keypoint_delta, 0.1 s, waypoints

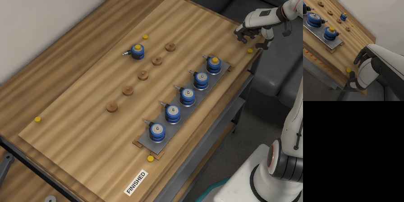R 405 1147 1093, 0 100 0, -88 0 48, 18, tips 24 39 154, 24 95 157, 9 62 105, -14 57 93, -31 56 84. Base. Camera 1190, 0 82 58, 100 1 0

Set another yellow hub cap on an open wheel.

R501521492496501502504501498t501503500i501496500m500499500r500500500l501500499 B500500500
